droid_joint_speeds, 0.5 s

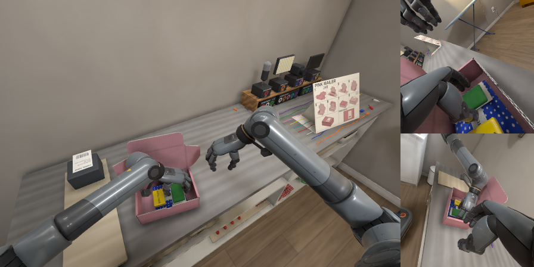R joints 10 50 -6 126 79 -84 -28, 472 -209 1002, -1 1 -100, 36 93 0, 39, tips 16 19 124, 26 75 125, 6 75 125, -15 75 121. L joints 43 29 -57 90 72 -58 -36, 521 -45 843, 0 0 -100, -1 100 0, 56, tips 16 -10 124, 27 -82 125, 6 -83 125, -16 -82 121. Torso joints 712. Base. Camera 131 -25 1476, 73 -22 -65, -29 -96 0

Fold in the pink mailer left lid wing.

[0.00, 0.00, 0.00, 0.00, 0.00, 0.00, 0.00, 0.59, 0.000, 0.000, 0.000, 0.000, 0.000, 0.000, 0.000, 0.000, 0.000, 0.000, 0.000, 0.000, 0.09, 0.10, 0.11, 0.24, 0.05, -0.18, 0.18, 0.31, 0.000, 0.003, 0.000, 0.000, -0.004, 0.000, 0.000, -0.003, 0.000, 0.000, -0.003, 0.000, 0.000, 0.000, 0.000, 0.000]
